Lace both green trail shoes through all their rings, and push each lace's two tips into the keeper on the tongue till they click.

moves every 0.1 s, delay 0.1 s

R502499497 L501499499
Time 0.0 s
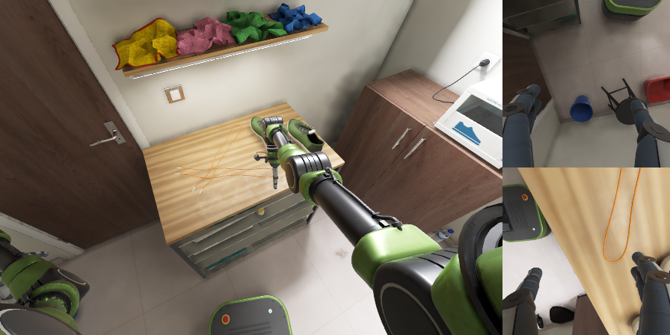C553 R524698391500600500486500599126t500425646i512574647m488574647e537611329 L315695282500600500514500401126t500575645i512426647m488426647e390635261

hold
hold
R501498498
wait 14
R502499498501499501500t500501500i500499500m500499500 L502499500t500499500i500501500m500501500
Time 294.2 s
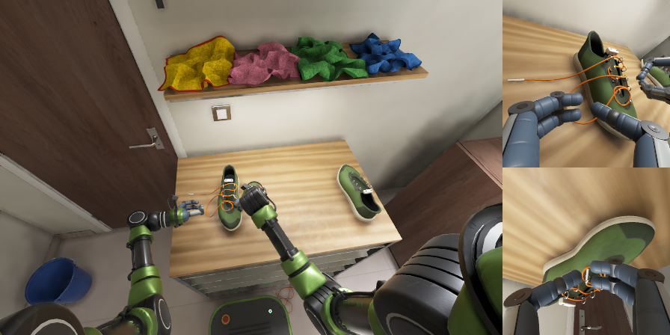C553 R489699357460589523454502411010t500486629i512513631m488513631e549656256 L446702352558550564581458459010t500514630i512487630m488487631e436655249

R502501500513472496500
R501501500513472496500
R501501500513472495500
R501501499513474495500
R502501499512477496500
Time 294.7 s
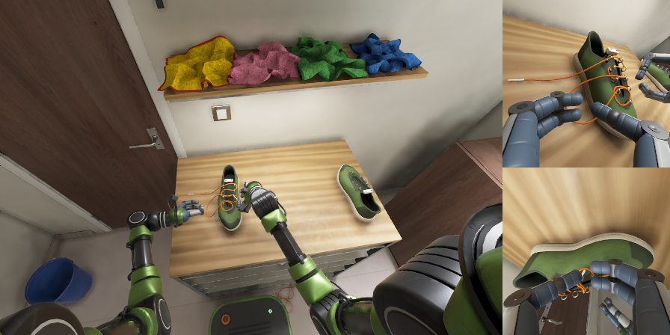C553 R489700357458588522492520402010t500486629i512513631m488513631e552656252 L446702352558550564581458459010t500514630i512487630m488487631e436655249

R502501500510482497500
hold
hold
hold
hold
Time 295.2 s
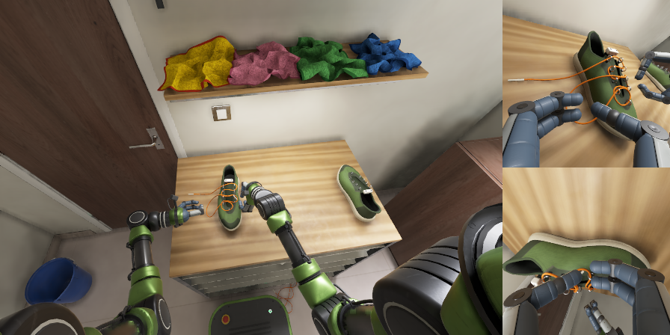C553 R489700357456587523512530405010t500486629i512513631m488513631e553656250 L446702352558550564581458459010t500514630i512487630m488487631e436655249

hold
R500499498497506502500i500499500m500499500
R500499498493513503500t500501500
R500498498489523505500
R500497499486530507500
R500496500484535508500
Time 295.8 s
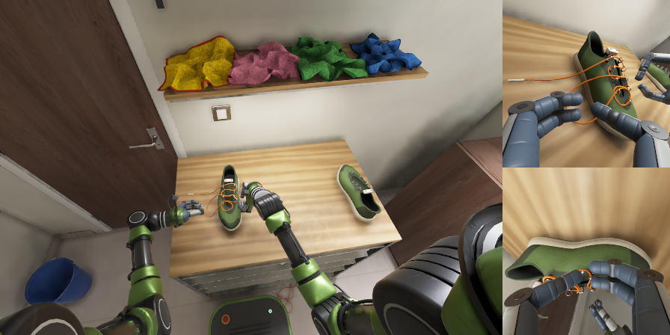C553 R489700357456587522500524403009t500486629i512513631m488512631e552656250 L446702352558550564581458459010t500514630i512487630m488487631e436655249

R500496500483537508500
R500496500483538508500
R500496499483538508500
R500496499483538508500
R500496499483537508500
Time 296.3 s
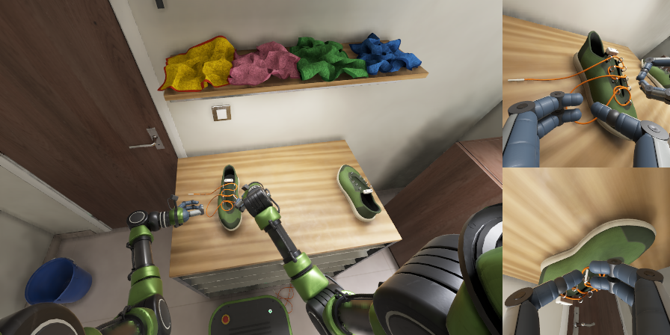C553 R489699357458588523451499413008t500487629i512512631m488512631e550656255 L446702352558550564581458459010t500514630i512487630m488487631e436655249

R500496499483537509500
R499497499483537509500
R499497498484537508500
R500497499484537508500
R500497499484536508500
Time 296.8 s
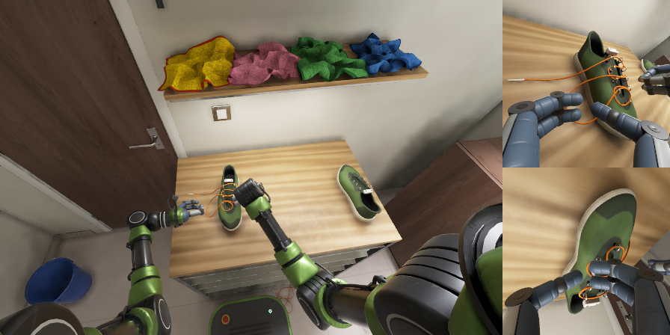C553 R489698357459588524416474452008t500487629i512512631m488512631e544655263 L446702352558550564581458459010t500514630i512487630m488487631e436655249

R500498499485535509500
R500498499486535509500
R500498499486534509500
R501498499487534510500
R501498499488533511500
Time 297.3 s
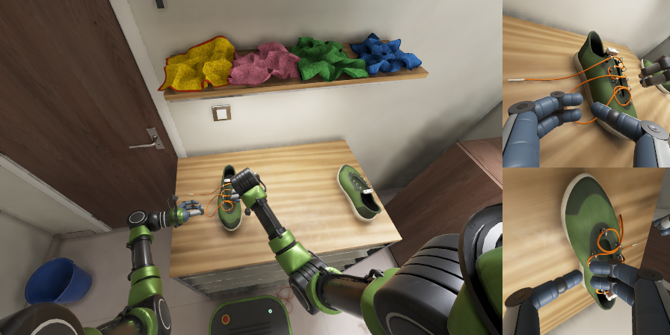C553 R489698357461588526409458504008t500487629i512512631m488512631e540653270 L446702352558550564581458459010t500514630i512487630m488487631e436655249

R500499498490532512500
R500499498491531513500
R500500499492530514500
R500500499492530515500
R500500499491529515500
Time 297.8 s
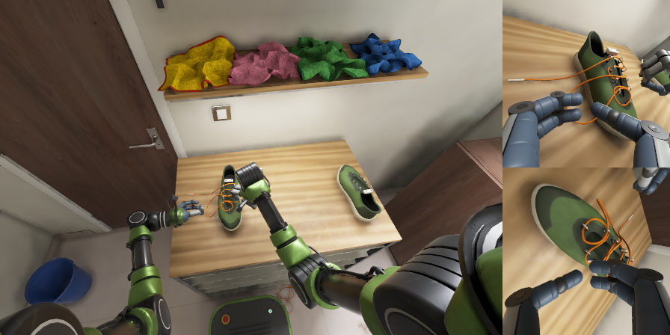C553 R488697356459585532430448548008t500487629i512512631m488512631e540653272 L446702352558550564581458459010t500514630i512487630m488487631e436655249

R500500499490528515500
R500500499488527514500
R500500499487527513500
R500500499485526512500
R499500500485526511500
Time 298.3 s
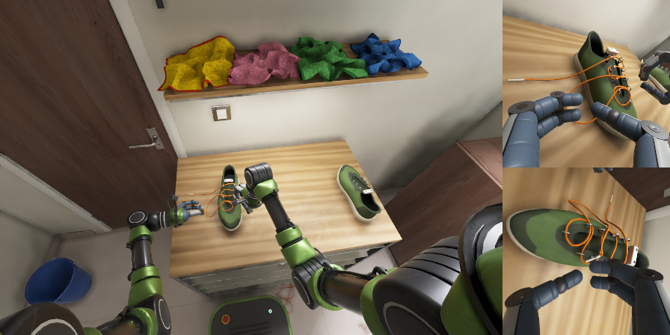C553 R488697357456582537466447577008t500487629i512512631m488512631e542653272 L446702352558550564581458459010t500514630i512487630m488487631e436655249

R499500500483525509500
R499500500483525508500
R499500500482524507500
R499500500481523506500
R499500501482523506500
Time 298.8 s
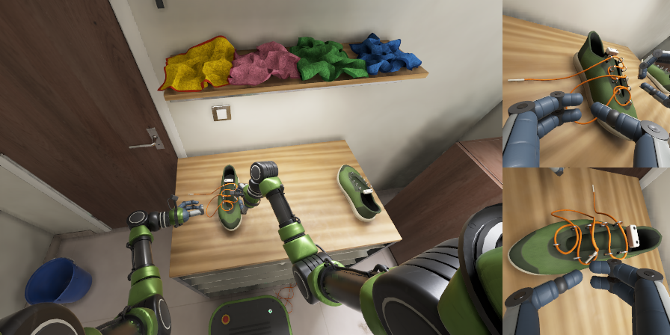C553 R487698357458584533503465593008t500487629i512512631m488512631e543652274 L446702352558550564581458459010t500514630i512487630m488487631e436655249

R499500500482523505500
R499500500484523505500
R499500500485524505500
R499500500487524505500
R499501499488525505500
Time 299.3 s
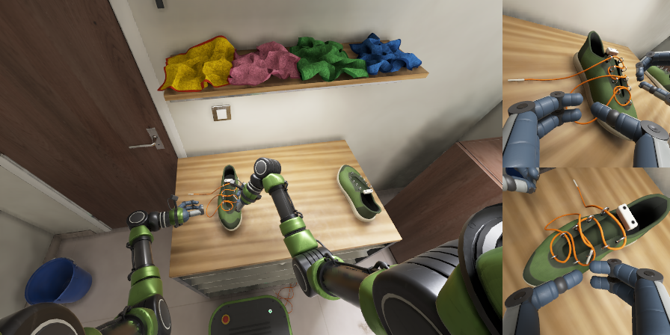C553 R487698357462589526536489593008t500487629i512512631m488512631e543652277 L446702352558550564581458459010t500514630i512487630m488487631e436655249

R499501499489525505500
R499501499490525506500
R499501499491525506500
R499501499491525506500
R499501500492526507500
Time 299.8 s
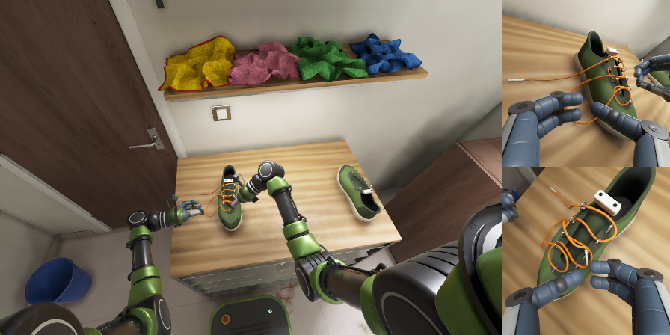C553 R486699357464590524566506575008t500487629i512512631m488512631e545653274 L446702352558550564581458459010t500514630i512487630m488487631e436655249

R499501500492526507500
R499501499492526507500
R499501499492525507500
R499501499493525507500
R499501500493525507500
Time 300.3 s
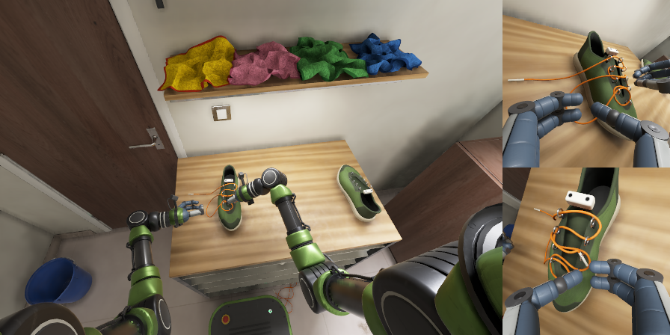C553 R485700358465590526587521545008t500487629i512512631m488512631e547654268 L446702352558550564581458459010t500514630i512487630m488487631e436655249

R499501499494524507500
R499500499494521507500
R499500499496514505500
hold
hold
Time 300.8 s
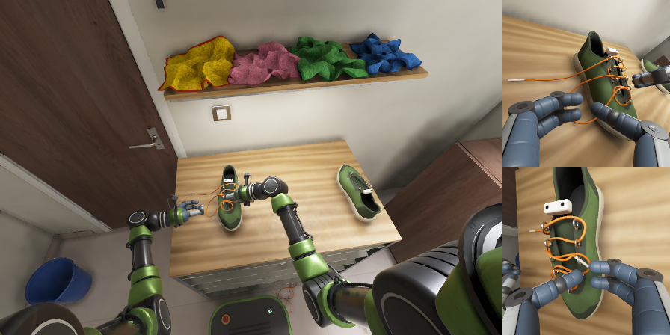C553 R485700358465589529594532514008t500487629i512512631m488512631e548655262 L446702352558550564581458459010t500514630i512487630m488487631e436655249

hold
hold
R500502499
R499504500
R498506501
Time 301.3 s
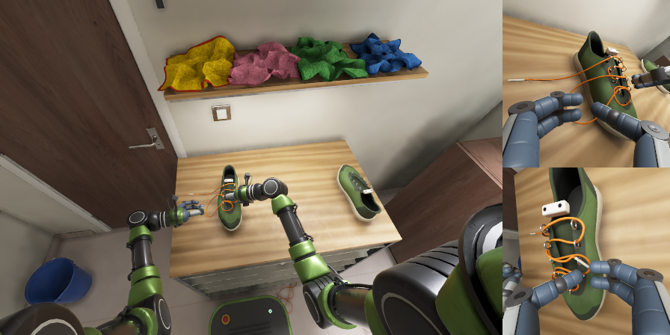C553 R485701358465589529594533512008t500487629i512512631m488512631e548655262 L446702352558550564581458459010t500514630i512487630m488487631e436655249

R498506501
R498506501
R498506501
hold
R500502500
